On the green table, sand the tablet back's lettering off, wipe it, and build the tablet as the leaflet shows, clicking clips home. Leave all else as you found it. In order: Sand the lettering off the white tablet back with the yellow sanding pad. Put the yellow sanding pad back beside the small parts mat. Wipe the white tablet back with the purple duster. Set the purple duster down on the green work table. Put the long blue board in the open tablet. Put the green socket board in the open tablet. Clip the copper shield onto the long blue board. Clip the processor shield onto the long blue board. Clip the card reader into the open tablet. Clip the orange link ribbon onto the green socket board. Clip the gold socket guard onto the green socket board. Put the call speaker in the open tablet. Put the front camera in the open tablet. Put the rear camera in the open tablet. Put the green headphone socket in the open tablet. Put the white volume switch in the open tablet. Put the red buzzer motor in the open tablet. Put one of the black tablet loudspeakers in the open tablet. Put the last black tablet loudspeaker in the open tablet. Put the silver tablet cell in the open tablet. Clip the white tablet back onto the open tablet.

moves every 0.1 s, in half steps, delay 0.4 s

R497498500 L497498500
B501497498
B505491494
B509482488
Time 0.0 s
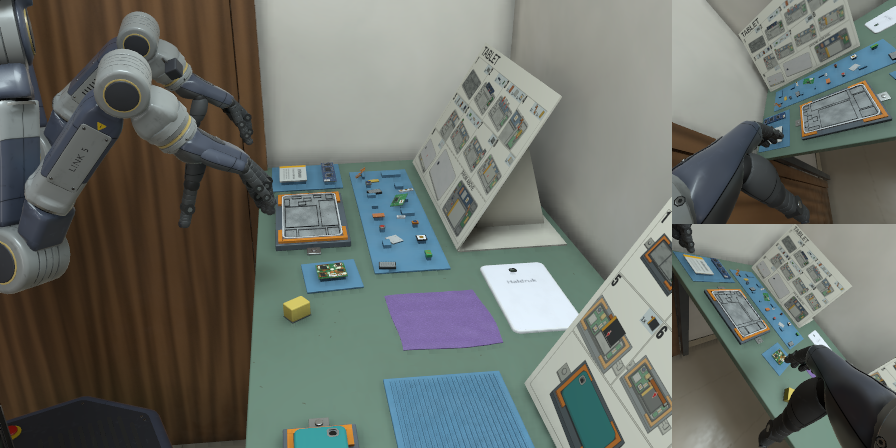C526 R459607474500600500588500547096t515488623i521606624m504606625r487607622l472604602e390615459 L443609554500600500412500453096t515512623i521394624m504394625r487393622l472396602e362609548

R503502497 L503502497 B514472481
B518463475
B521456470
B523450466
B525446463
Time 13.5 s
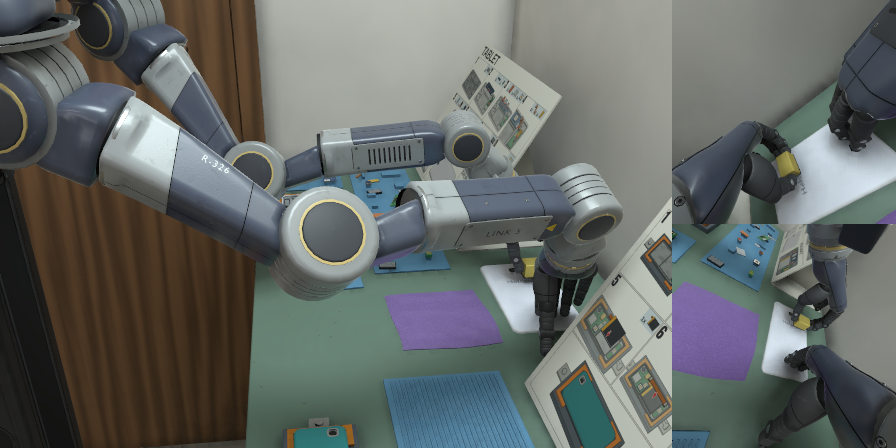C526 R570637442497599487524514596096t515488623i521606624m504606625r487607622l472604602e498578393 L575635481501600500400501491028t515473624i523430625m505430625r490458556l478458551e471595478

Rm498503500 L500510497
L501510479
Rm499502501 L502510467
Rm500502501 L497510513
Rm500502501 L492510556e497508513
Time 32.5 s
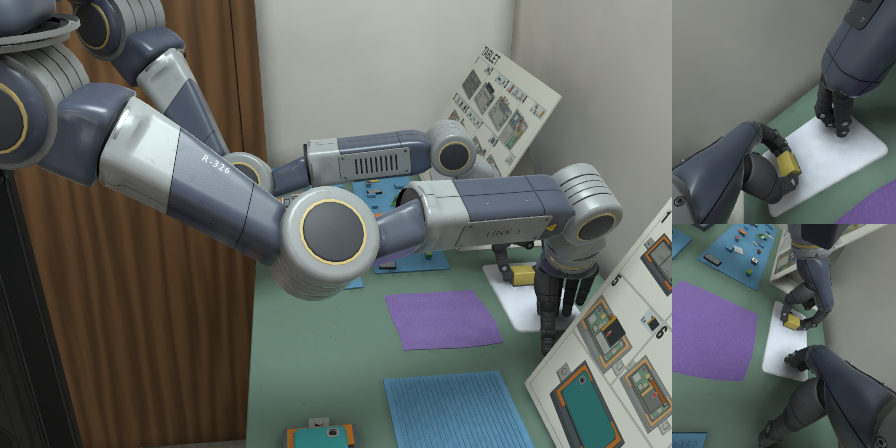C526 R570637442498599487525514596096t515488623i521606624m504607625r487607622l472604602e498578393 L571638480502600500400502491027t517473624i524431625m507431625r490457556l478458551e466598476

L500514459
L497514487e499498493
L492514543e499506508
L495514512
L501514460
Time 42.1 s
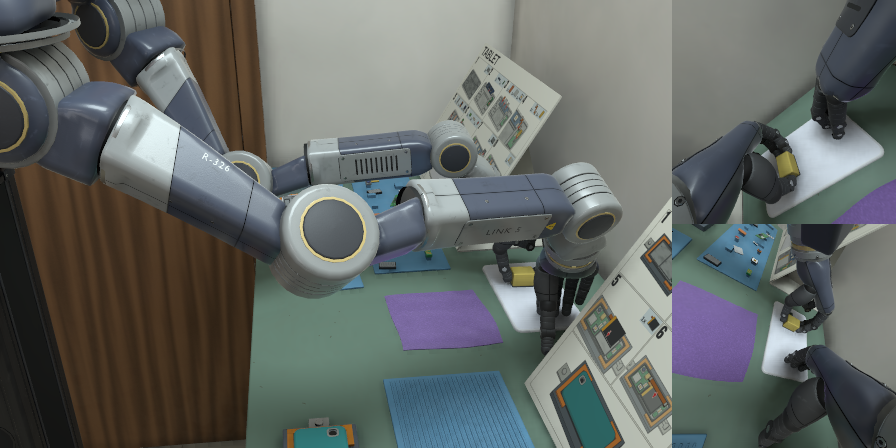C526 R570637443498599486525514596096t515488623i521606624m504606625r487607622l472604602e498578394 L570638480502600500400502491028t515473624i525431625m505430625r490457556l478458551e467597476

L497476528
L495480538
L496490527
Rm500496502 L498498510
hold
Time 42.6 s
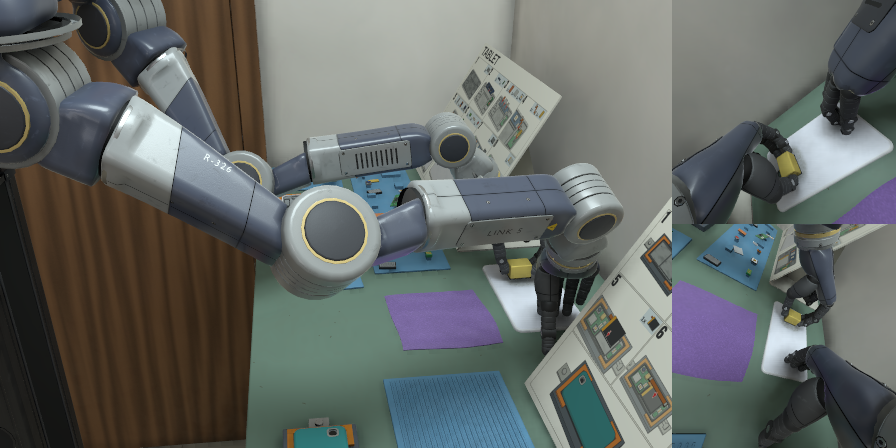C526 R570637443498599487525513596096t515488623i521606624m505606625r487607622l472604602e498578393 L570636483501600500400501491028t516474624i525431625m505431625r490457556l478458551e467597476

hold
Rm499496502 L496482498
L486466496500498500500t503464485i497519493
L453472484500490500500
L419492474500484500500
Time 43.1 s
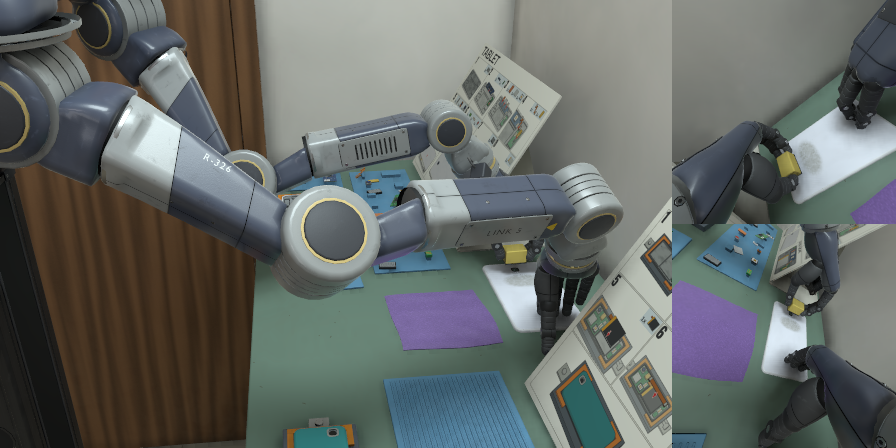C526 R570637442498599487525514596096t515488623i521606624m504606625r487607622l472604602e498578393 L569633489501600500400501491028t516474624i525431625m505431625r490457556l478458551e467598477

L399500466500480500500e416544484
L394502466500478503500e413540492
L391502466500478503500e413538505
Rm500496502 L392502467500478503500
L389502467500478503500
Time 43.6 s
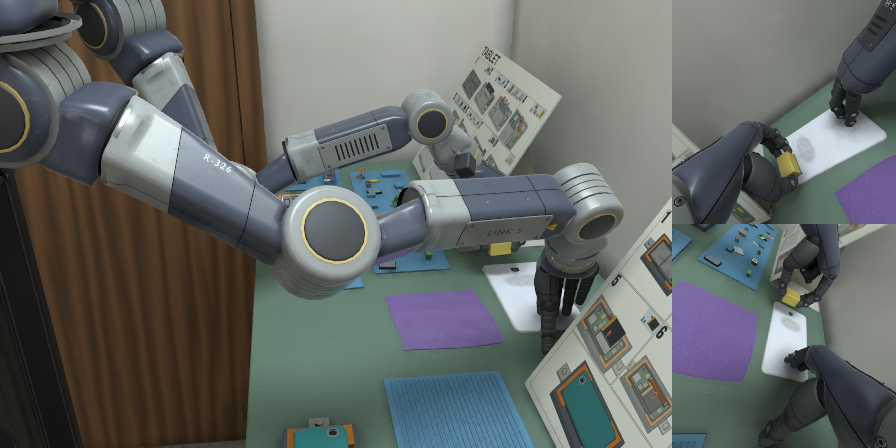C526 R570637442498599487525513596096t515488623i521606624m504606625r487607622l472604602e498578393 L559628485502600500401502485028t516474624i525432625m505431625r490457556l478458551e459602475

L391502466501478502500
L391502466500478503500
L391502466500478503500
L391502466500478503500
L391502466500478503500
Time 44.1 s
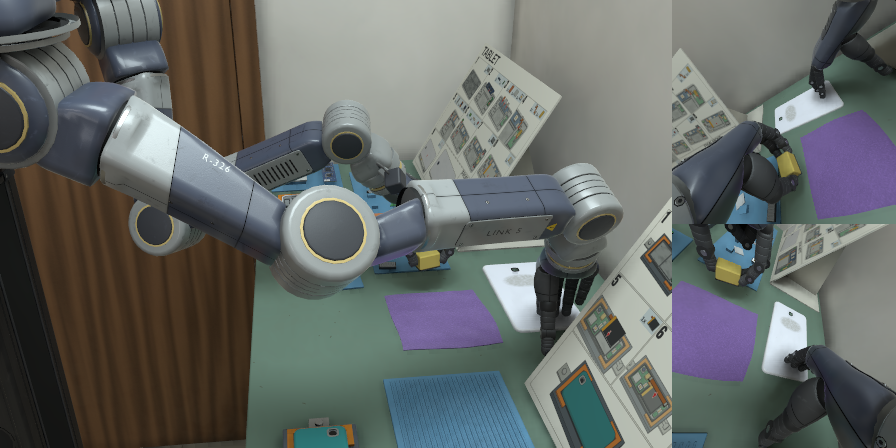C526 R570637442498599487525513596096t515488623i521606624m504606625r487607622l472604602e498578393 L530628476502600500406502465028t516474624i525432625m505431625r490457556l478458551e436613478

L394502466500480503500
L402506469500480503500
L431520479500486503500
L461532488501492502500
L485542494
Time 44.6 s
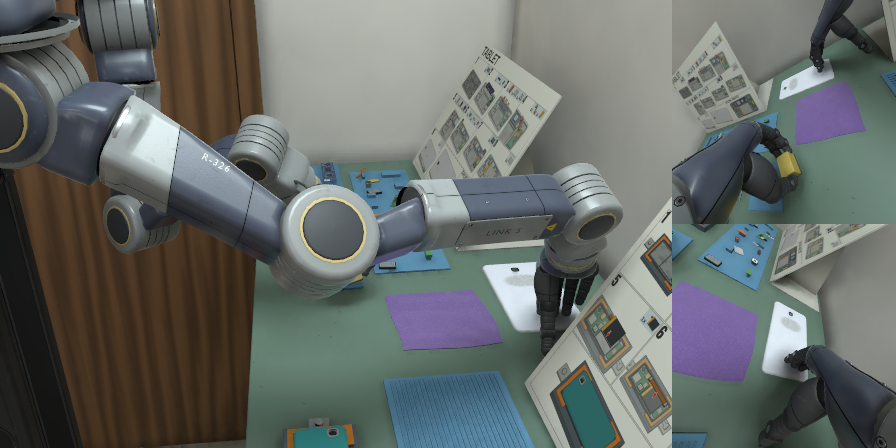C526 R570637442498599487525513596096t515488623i521606624m504606625r487607622l472604602e498578393 L501628466502600501415502447028t516474624i525432625m505431625r490457556l478458551e422617491

L496544498
L499536498
L498522501
L500510500
Rm500496501
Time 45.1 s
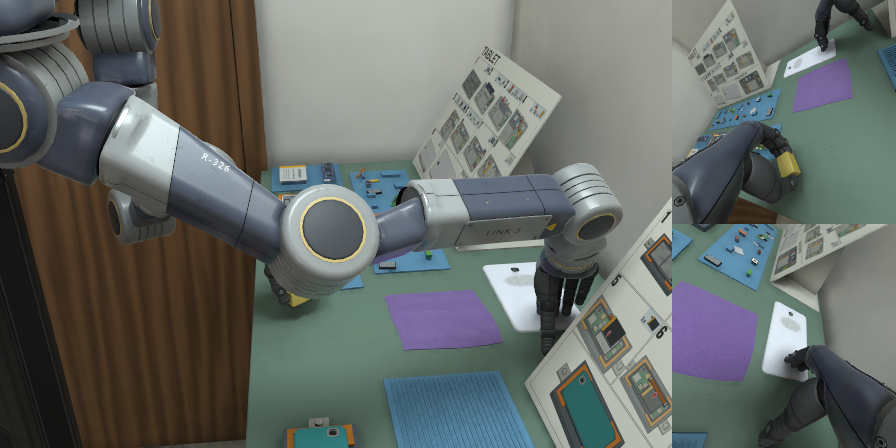C526 R570637442498599487525513596096t515488623i521606624m504606625r487607622l472604602e498578394 L485634461502600501422502438028t516474624i525432625m505431625r490457556l478458551e420618499

hold
hold
Lt501480495i498510498m500509497
Lt500499500i500501500m500501500
Lt500501500i500499500m500499500
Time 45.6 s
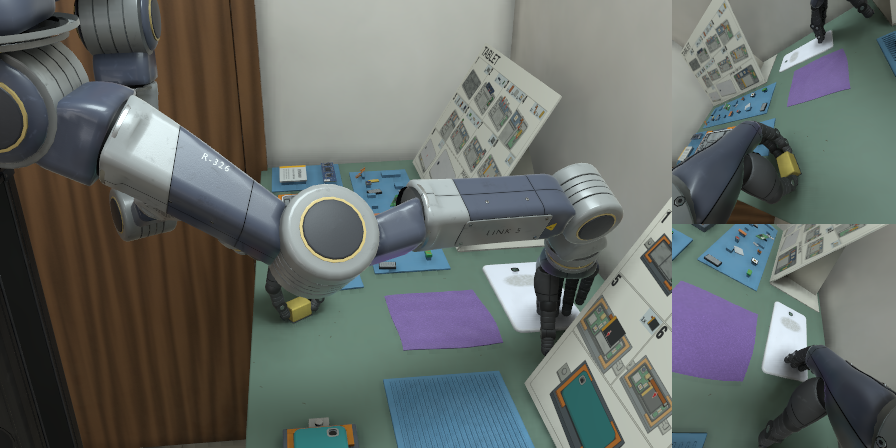C526 R570637442498599487525513596096t515488623i521606624m504606625r487607622l472604602e498578394 L485639461501600501422501438028t516474624i525432625m505431625r490457556l478458551e420618502

Lt500502500i500497500m500498500
Lt500503500i500496500m500496500
Rm500496502 Lt500509499i500492500m500492500r500501502l500501501
Lt500510499i499492500m500491500r500500504l501502505
Lt500507500i499495500m500495500r500501503l500501504
Lt500502500r500502506l501502504
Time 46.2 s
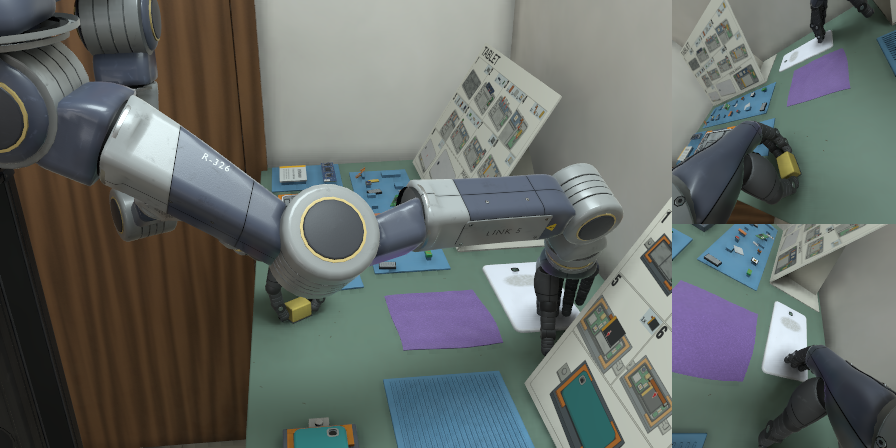C526 R570637442498599487525514596096t515488623i521606624m504606625r487607622l472604602e498578394 L485639461501600501422501438032t515477625i525429625m506429625r490457556l478458551e420618502

Lm501500500r500502505l500501504
Rm500496503 Lr500501505l501501504
Lr500500502
Lr500500502
Lr500500501l500500501
